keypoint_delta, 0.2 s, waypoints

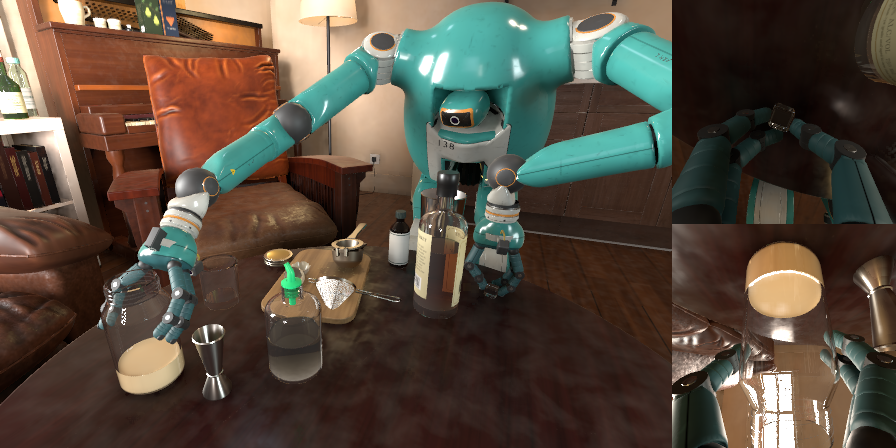R -286 306 418, -20 64 -74, 96 0 -26, 86, tips 0 -50 146, 12 55 147, -12 51 147. L 319 380 644, 1 100 0, -93 1 35, 11, tips 0 14 144, 12 -20 147, -12 -8 143. Camera 402, 0 35 94, 100 1 0

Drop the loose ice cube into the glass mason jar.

R500500500504500499495500501t500501500i500499500m500500500 L500500500509500497490500504t500497499i500513496m500497501
